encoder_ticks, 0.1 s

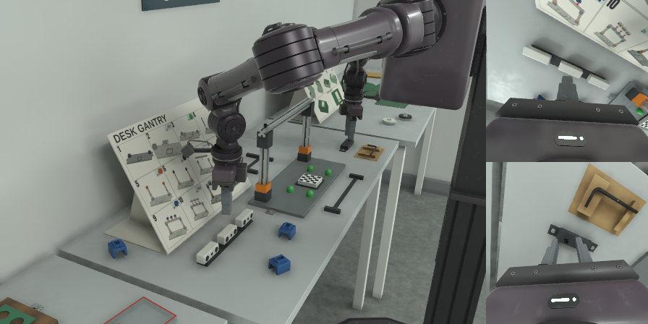R joints 95 86 -134 98 -51 -5 -110, 328 -482 823, 0 0 -100, -51 86 0, 34. L joints 77 69 -102 107 -68 -11 147, 397 326 873, 0 0 -100, 34 -94 0, 0. Torso joints 797. Base. Camera -75 1174 1399, 42 -82 -39, -89 -46 2
3132,3029,519,3167,1470,1994,795,34,2925,2832,884,3269,1278,1920,3716,0,797,0,0,2048

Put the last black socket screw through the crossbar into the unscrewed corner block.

3124,3019,516,3165,1478,1989,801,34,2925,2833,884,3269,1278,1920,3716,0,797,0,0,2048
